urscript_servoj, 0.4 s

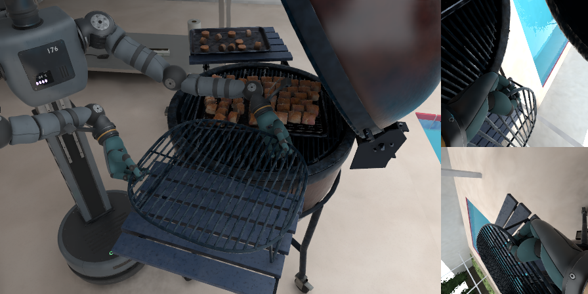R joints 87 7 -113 110 21 -91 -99, 495 51 113, 93 37 3, 21 -44 -88, 0, tips 23 44 121, 20 55 127, 4 46 122, -12 47 122, -28 49 109. L joints 53 28 25 36 51 -57 76, 672 415 112, 82 -57 8, -36 -41 84, 0, tips 18 -42 122, 21 -56 125, 4 -47 122, -12 -50 122, -28 -52 109. Torso joints 733. Camera 1102 -166 789, -56 45 -69, 63 78 0
servoj([1.5108, 0.1173, -1.9778, 1.9120, 0.3594, -1.5798, -1.7264]) # right
rq_move(255) # right
set_thumb([0.023, 0.044, 0.121]) # right
set_index([0.020, 0.055, 0.127]) # right
set_middle([0.004, 0.046, 0.122]) # right
set_ring([-0.012, 0.047, 0.122]) # right
set_little([-0.028, 0.049, 0.109]) # right
servoj([0.9240, 0.4893, 0.4351, 0.6217, 0.8913, -0.9902, 1.3276]) # left
rq_move(255) # left
set_thumb([0.018, -0.042, 0.122]) # left
set_index([0.021, -0.056, 0.125]) # left
set_middle([0.004, -0.047, 0.122]) # left
set_ring([-0.012, -0.050, 0.122]) # left
set_little([-0.028, -0.052, 0.109]) # left
set_torso([0.733])

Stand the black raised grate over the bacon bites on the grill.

servoj([1.6138, 0.2560, -1.9645, 2.0034, 0.3755, -1.4359, -1.8286]) # right
set_thumb([0.017, 0.070, 0.107]) # right
set_index([0.018, 0.026, 0.113]) # right
set_middle([0.004, 0.044, 0.120]) # right
servoj([0.7129, 0.4525, 0.4641, 1.0903, 0.7829, -1.0717, 1.6626]) # left
set_thumb([0.019, -0.072, 0.106]) # left
set_index([0.019, -0.030, 0.112]) # left
set_middle([0.005, -0.041, 0.120]) # left
set_ring([-0.012, -0.048, 0.122]) # left
set_little([-0.028, -0.051, 0.109]) # left
